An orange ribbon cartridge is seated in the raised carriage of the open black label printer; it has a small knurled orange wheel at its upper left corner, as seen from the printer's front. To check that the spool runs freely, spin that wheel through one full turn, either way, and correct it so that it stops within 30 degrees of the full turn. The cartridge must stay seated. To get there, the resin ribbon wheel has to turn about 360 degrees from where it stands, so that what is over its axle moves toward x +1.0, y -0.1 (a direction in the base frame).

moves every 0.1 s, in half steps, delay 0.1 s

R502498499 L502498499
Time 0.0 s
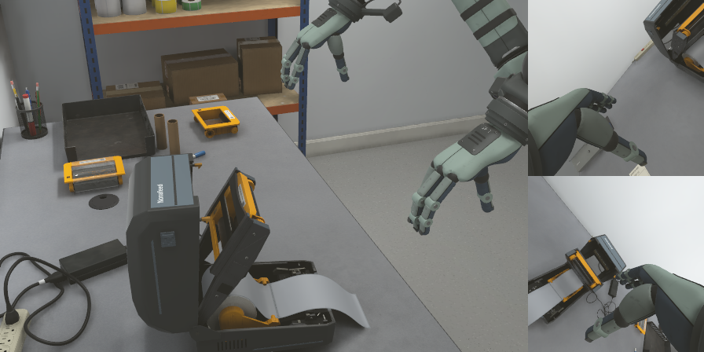C529 R524594511499600500404499471081t513490603i518589604m503590605r489590602e591557566 L557604420501600500596499528080t513510603i518411604m503411605r489410602e637549391

Rt506503501i500503499m500501500
Rt531522501i501508497m500508499r500503499
Rt549548489i503521488m500521494r499511496 L504500501
Rt543570472i504527481m500528489r497524487
Rt510575460i504523481m500525486r496526483
Rt488554469i502514486m500518486
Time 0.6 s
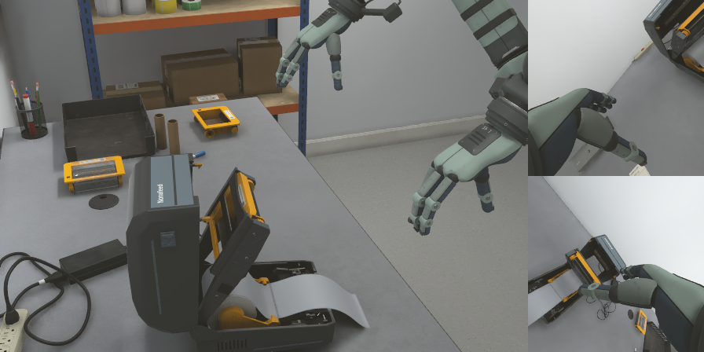C529 R523594511499600500404499471065t562531595i520608594m503609600r488602598e591557566 L558605420501600500596499528080t513510603i518411604m503411605r489410602e637549391

Ri501503497m501508493
Rt492508495i499499501m500502499r500502498
Rt495496504i494478517m500483511r500491508
Rt493483509i492450524m500437513r502458517
Rt484471509i494432517m501416483r505424499
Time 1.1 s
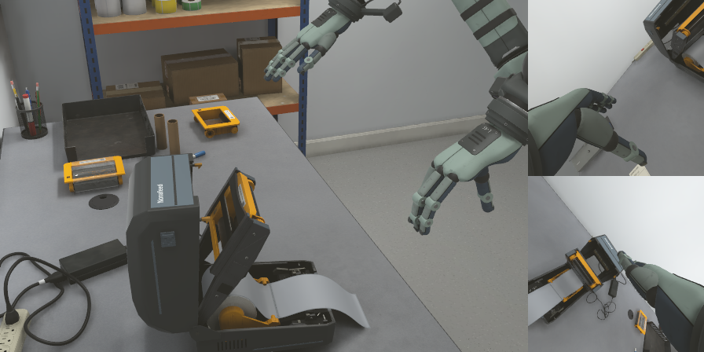C529 R523594511499600500404499471022t550583566i520614589m503622592r486618586e591557566 L558604420501600500596499528080t513510603i518411604m503411605r489410602e637549391

Rt475464501i497446506m502435464r506427466
Rt475468495m501471466r504457455
Rt484480495
Rt492490496m500498494
Rt498498499i500497499m500499495r500500497
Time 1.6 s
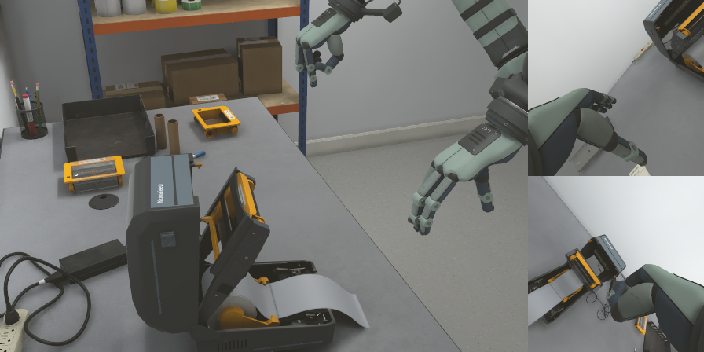C529 R523594511499600500404499471000t522541570i513546606m505537568r492533559e591557566 L558604420501600500596499528080t513510603i518411604m503411605r489410602e637549391

R503504495501496504500t498498498i501495499m500500496
R504514484502488511500
R503524476503480515500
R503528470502474519500
R503532468501470521500
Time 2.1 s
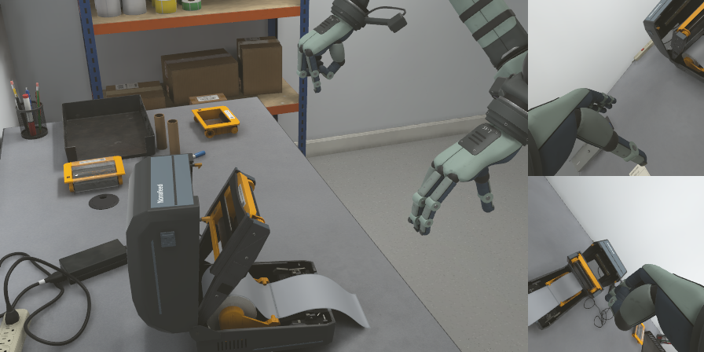C529 R523597508492600501407493463000t518537567i515539604m505536563r492533556e590559568 L558604420501600500596499528080t513510603i518411604m503411605r489410602e637549391

R501534467503470521500
R499532469503470523500
R501532469503468523500
R499532471503468521500
R498532473503470521500
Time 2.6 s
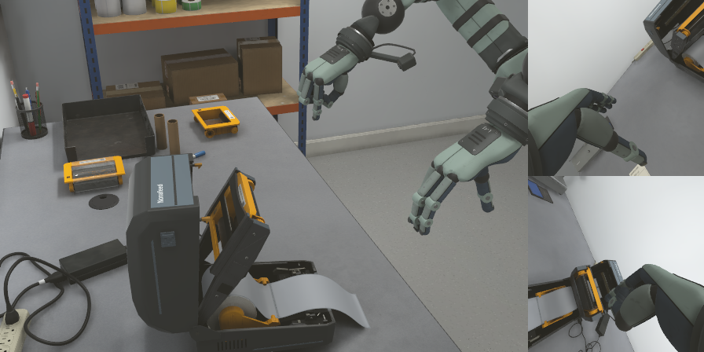C529 R522606499472596499425477438000t518537567i515539604m505537563r492533556e588566574 L558604420501600500596499528080t513510603i518411604m503411605r489410602e637549391

R496532472501470523500
R496532472501470523500
R496532474503470521500
R493530476503470521500
R493530478503470523500
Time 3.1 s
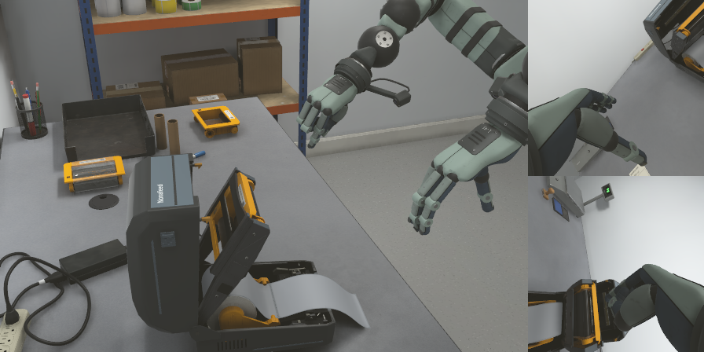C529 R520615492454588491452466419000t518537567i515539604m505537563r492533556e584575579 L558604420501600500596499528080t513510603i518411604m503411605r489410602e637549391

R492530480503470523500
R490530479503470521500
R490528479503470521500
R488526481501468523500
R488528481501468523500
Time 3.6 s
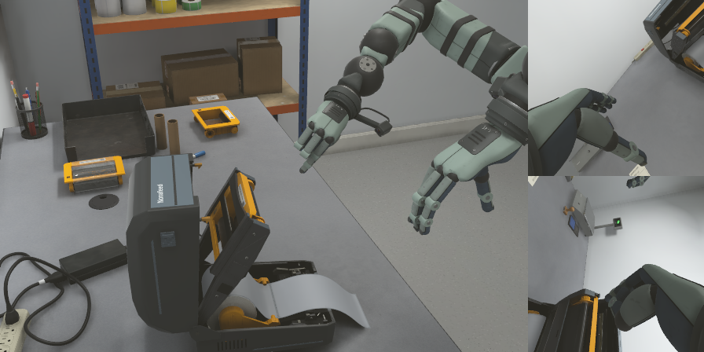C529 R516623485441578478485463409000t518537567i515539604m505537563r492533556e581583580 L558604420501600500596499528080t513510603i518411604m503411605r489410602e637549391

R488528483503470523500
R486528482503470523500
R487526485503472521500e478522487
R488522489504476517500
R490516491501480515500
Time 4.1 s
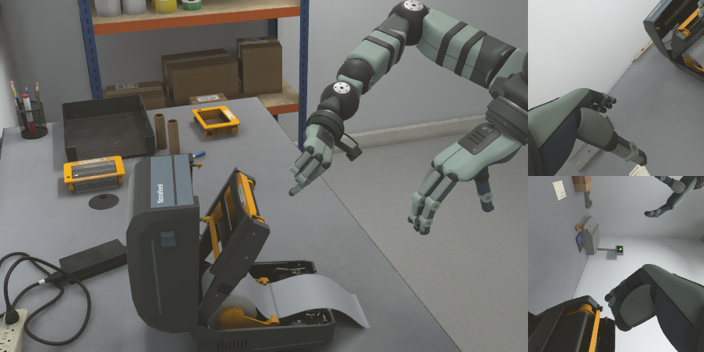C529 R512630480434565462519465408000t518537567i515539604m505537563r492533556e576590578 L558604420501600500596499528080t513510603i518411604m503411605r489410602e637549391

R494510492500484510500
R497506495501492506500
hold
hold
hold
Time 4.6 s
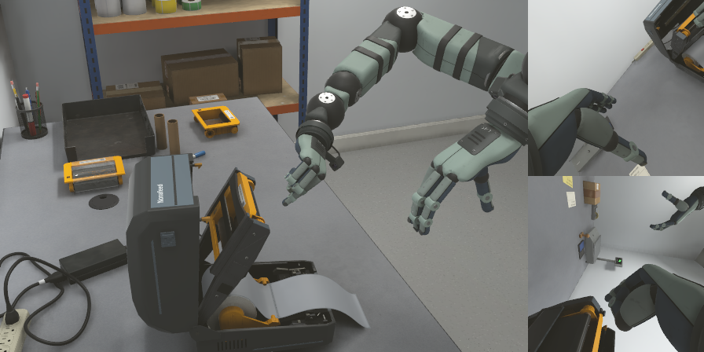C529 R509633478434560455533468411000t518537567i515539604m505537563r492533556e573592576 L558604420501600500596499528080t513510603i518411604m503411605r489410602e637549391

hold
hold
R504496499
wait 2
R502498499
R493504494
R484510490
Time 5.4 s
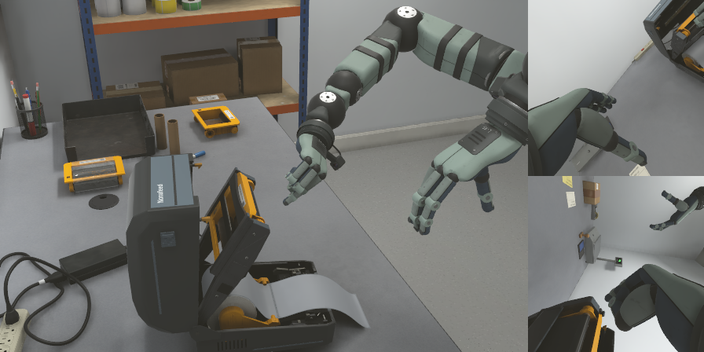C529 R509633478434560455532468411000t518537567i515539604m505537563r492533556e573591576 L558604420501600500596499528080t513510603i518411604m503411605r489410602e637549391

R475516486
R471516483
R478514487
R487508493
R497502497
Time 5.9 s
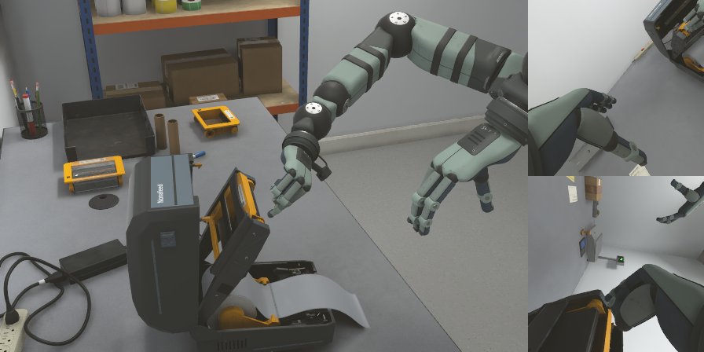C529 R503637475434560455533468411000t518537567i515539604m505537563r492533556e568593570 L557605420501600500596499528080t513510603i518411604m503411605r489410602e637549391

hold
hold
hold
R499504498
R495510497
